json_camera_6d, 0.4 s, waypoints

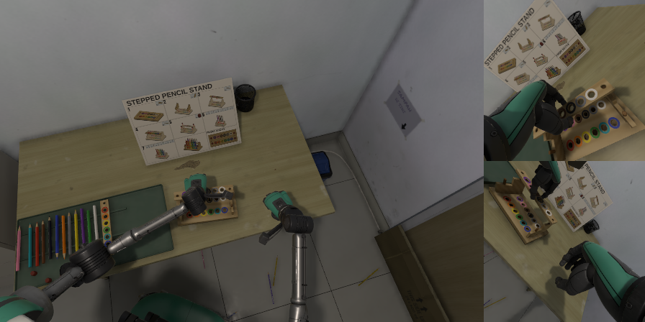R 108 172 1071, 9 38 92, -50 -78 37, 24, tips 15 27 124, 21 66 125, 4 66 126, -13 67 122, -28 69 110. L -139 113 1137, 0 45 89, 13 89 -44, 14, tips 15 -26 124, 15 -67 125, 7 -45 63, -10 -43 56, -22 -42 51. Base. Camera 1937, 1 -44 -90
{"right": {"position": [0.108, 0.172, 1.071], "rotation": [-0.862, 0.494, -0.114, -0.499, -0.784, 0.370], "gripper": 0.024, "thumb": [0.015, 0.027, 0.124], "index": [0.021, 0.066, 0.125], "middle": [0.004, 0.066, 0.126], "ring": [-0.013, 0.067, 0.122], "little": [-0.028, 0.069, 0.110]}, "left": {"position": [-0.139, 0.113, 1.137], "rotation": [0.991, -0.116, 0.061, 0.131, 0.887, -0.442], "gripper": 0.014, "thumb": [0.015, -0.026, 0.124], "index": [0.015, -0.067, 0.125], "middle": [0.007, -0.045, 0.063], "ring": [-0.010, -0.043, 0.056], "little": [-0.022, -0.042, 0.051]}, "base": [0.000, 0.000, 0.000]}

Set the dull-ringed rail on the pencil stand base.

{"right": {"position": [0.108, 0.172, 1.071], "rotation": [-0.862, 0.494, -0.114, -0.499, -0.784, 0.370], "gripper": 0.024, "thumb": [0.016, 0.027, 0.124], "index": [0.021, 0.066, 0.125], "middle": [0.004, 0.066, 0.126], "ring": [-0.012, 0.066, 0.122], "little": [-0.028, 0.069, 0.110]}, "left": {"position": [-0.139, 0.115, 1.140], "rotation": [0.991, -0.116, 0.061, 0.131, 0.887, -0.442], "gripper": 0.000, "thumb": [0.016, -0.041, 0.121], "index": [0.017, -0.052, 0.121], "middle": [0.007, -0.044, 0.063], "ring": [-0.010, -0.042, 0.056], "little": [-0.022, -0.042, 0.051]}, "base": [0.000, 0.000, 0.000]}
